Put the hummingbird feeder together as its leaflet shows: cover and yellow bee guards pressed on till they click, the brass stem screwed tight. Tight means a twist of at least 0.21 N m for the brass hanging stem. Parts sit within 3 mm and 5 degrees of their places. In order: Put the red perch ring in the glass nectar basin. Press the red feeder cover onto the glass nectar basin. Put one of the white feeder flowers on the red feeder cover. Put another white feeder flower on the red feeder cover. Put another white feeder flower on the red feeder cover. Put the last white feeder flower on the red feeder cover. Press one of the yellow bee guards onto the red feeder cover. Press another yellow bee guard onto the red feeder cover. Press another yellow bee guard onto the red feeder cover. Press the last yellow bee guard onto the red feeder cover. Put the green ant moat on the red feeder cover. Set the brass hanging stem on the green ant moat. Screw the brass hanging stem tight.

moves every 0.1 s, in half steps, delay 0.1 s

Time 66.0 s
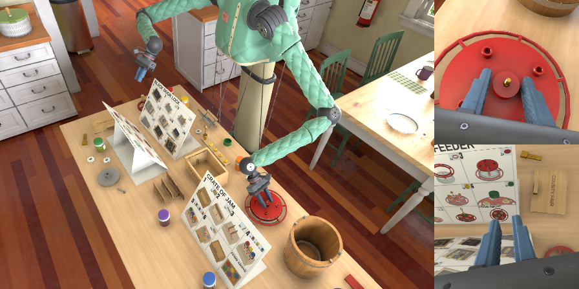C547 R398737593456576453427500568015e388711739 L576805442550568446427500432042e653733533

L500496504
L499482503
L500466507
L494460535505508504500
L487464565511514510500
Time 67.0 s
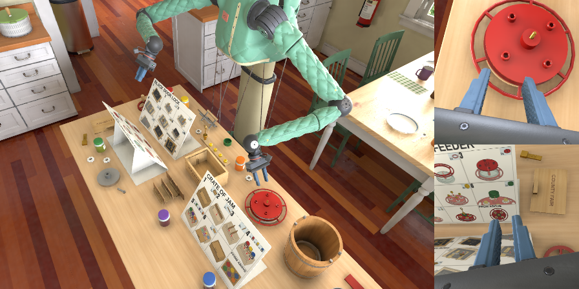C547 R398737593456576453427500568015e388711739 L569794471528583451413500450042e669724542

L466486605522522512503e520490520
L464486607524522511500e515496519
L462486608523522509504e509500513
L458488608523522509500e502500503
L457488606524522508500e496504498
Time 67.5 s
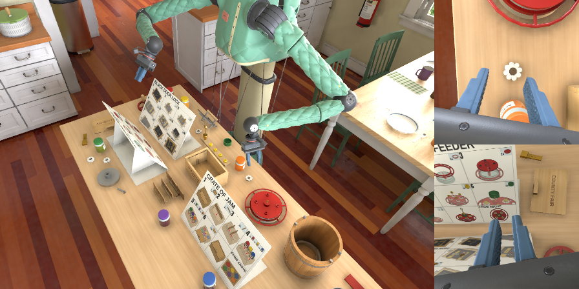C547 R398737593456576453427500568015e388711739 L559791499511593465405500469046e674722548

L454488606523522506500e490508492
L451490605522522505503e482514488
L448492605521524503500e474518481
L448492600521522503500e468526480
L444492601521522503500e458536479
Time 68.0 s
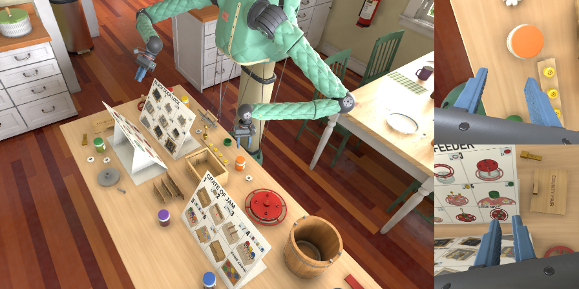C547 R398737593456576453427500568015e388711739 L546789527502599483401500489049e670725545

L443494596518524503503e449546480
L439496597516524502500e439556482
L435498594514524500500e428566487
L432498587513524499500e419572493
L428502584511526498504e411580498
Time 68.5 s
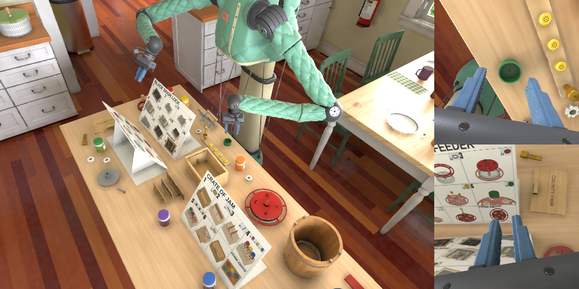C547 R398737593456576453427500568015e388711739 L529788551500600497401500511052e655739542

L423506580506528498500e401582502
L422508574503528501500e398578504
L418512565499528503500e396570508
L414518558497528502500e393564507
L416522547492528503500e398552504
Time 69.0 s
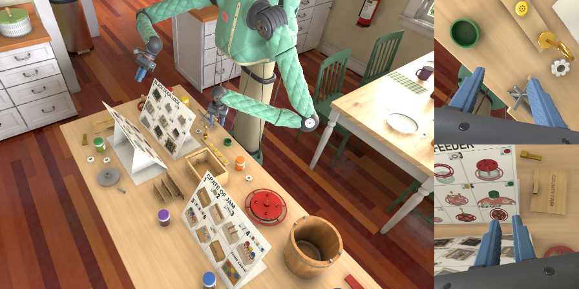C547 R398737593456576453427500568015e388711739 L507792570500600498407500537056e629759544

L424524537490526507503e413540501
L431528526488524508500e429530501
L443528515488522508500e442520499
L452530510491518508500
L461532506491514508500
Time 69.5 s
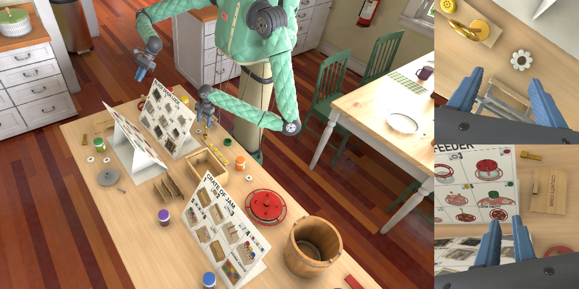C547 R398738593456576453427500568015e388711739 L489800576493599489417501556059e612766544

L472532501493510507500
L483530499494508506500
L490524499
L496516500
L501508502498500501500
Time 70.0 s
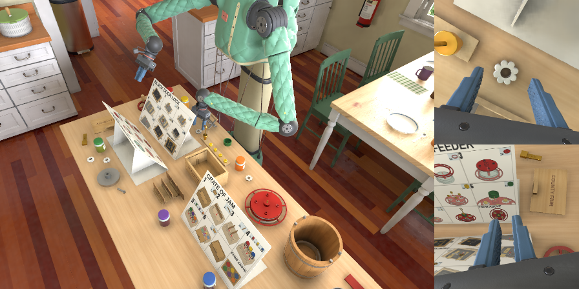C547 R398737593456576453427500568015e388711739 L484808576488598485421500561059e609767544

L503502501
hold
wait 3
L503498498
hold
L502498499
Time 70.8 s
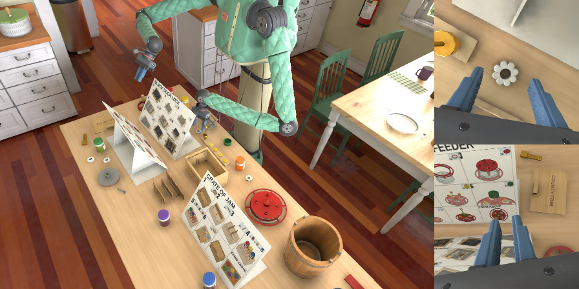C547 R398737593456576453427500568015e388711739 L485808576488598484421500561059e610766544

hold
hold
L501510502
L502520503
L502526503
L501524502e499506510
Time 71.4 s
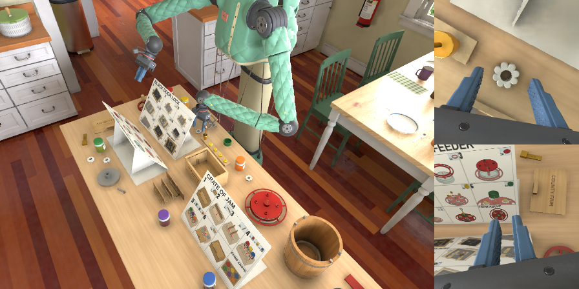C547 R398737593456576453427500568015e388711739 L485812576488598484421501561059e610767544

L500522500
L501518502
L503508501
hold
L502498499
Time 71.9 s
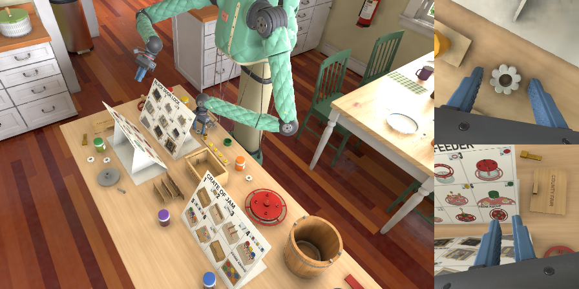C547 R398737593456576453427500568015e388711739 L484816576488598484421500561059e611767546

L503498501501500502460
L503498501501500502460
L503498501500500500460
L500498500500500500460
L500498500500500500465
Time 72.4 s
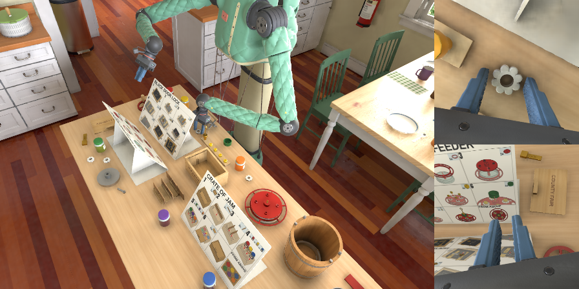C547 R398737593456576453427500568015e388711739 L484816576488598484421500561035e611767546

hold
hold
hold
L503480501
L503460501
L502436503498500501500e486500493
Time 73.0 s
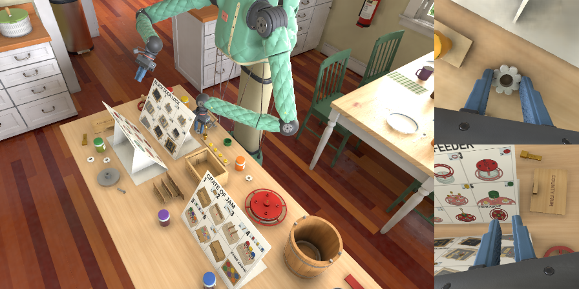C547 R398737593456576453427500568015e388711739 L484814576488598484421500561035e610767545

L503418505493500504500e486502493
L509406511487496509500e490500495
L519404514480492513500e496500500
L529426515476488515500e510502508
L541454512475482516500
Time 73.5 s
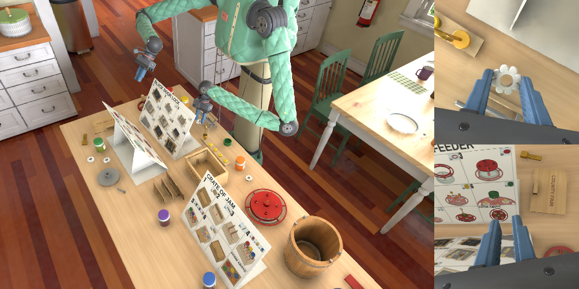C547 R398737593456576453427500568015e388711739 L487791578481594473418500558035e611766544

L557480499480474513500
L566498484485468507500
L570512469494466502500
L571516454502464499500
L570516443508464497500
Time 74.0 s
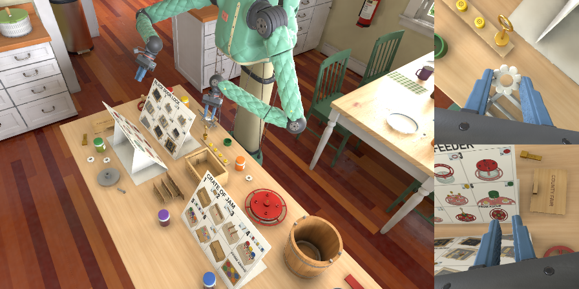C547 R398737593456576453427500568015e388711739 L503789574484589457406500534035e627762548

L568514439512466497500e560470501
L565510434517466496500e560468501
L562506429518466498500e558462494
L559502422519466500500e557454489
L560500416517468501500e556452490
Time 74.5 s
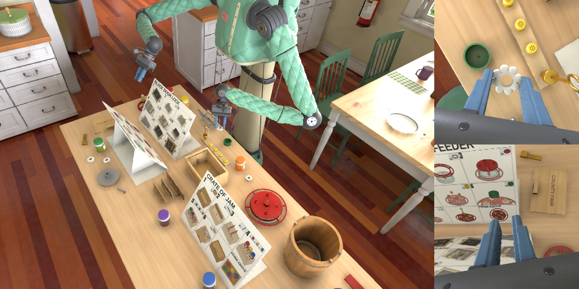C547 R398737593456576453427500568015e388712739 L520793556499594467400500502035e645751547

L556498414517470501500e551454491
L555494412517470501500e547456491
L551492410516470502500e542460495
L549490409514470503500e536466501
L547488408512472504500e530472502
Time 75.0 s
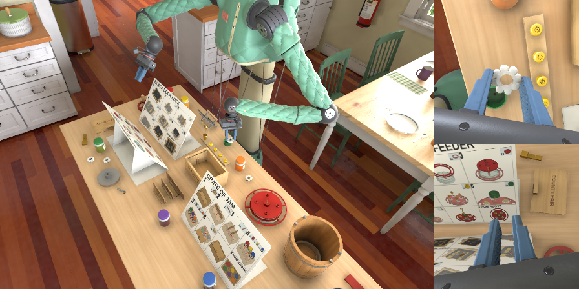C547 R398737593456576453427500568015e388711739 L534792532505599484404500474035e659738546

L546486409510474505500e524476501
L543486408508476505500e517484501
L542484406507476503500e507490500
L540484407507478503500e502496496
L540484403505478504500e497496492
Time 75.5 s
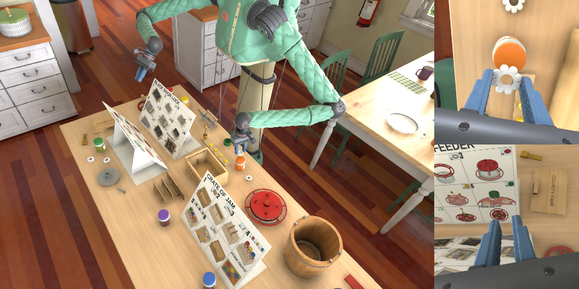C547 R398737593456576453427500568015e388711739 L546789506503600495413500451035e665733547

L538484404504478502500e493498485
L538484404501478502500e488496482
L537484402500480500500e485496476
L537484402499480498500e483494470
L536486401496480498500e480494465
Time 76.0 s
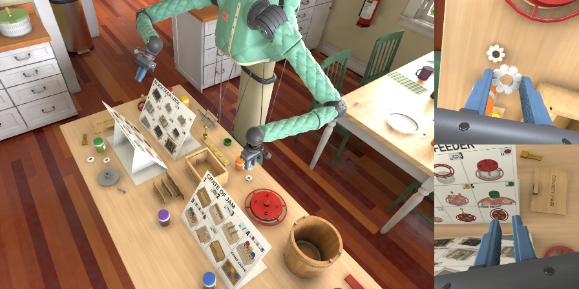C547 R398737593456576453427500568015e388711739 L556786479502600498424500435035e663732544

L535490403495482496500e479492464
L538492400494482494500e476488459
L536494401494484494500e474488455
L532500406493486493500
L530508414492486491500
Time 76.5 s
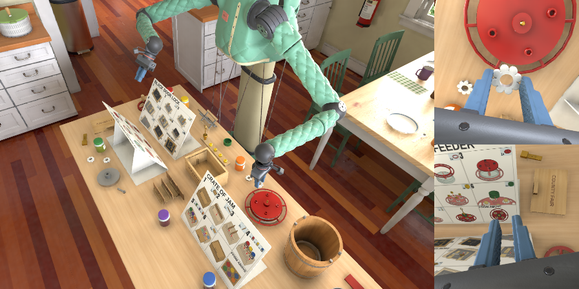C547 R398738593456576453427500568015e388711739 L565785451506600496436501423035e658729534

L528516422492488491500
L524524434492490491500
L518530450492492491500
L512534466494496494500
L509534480495498496500
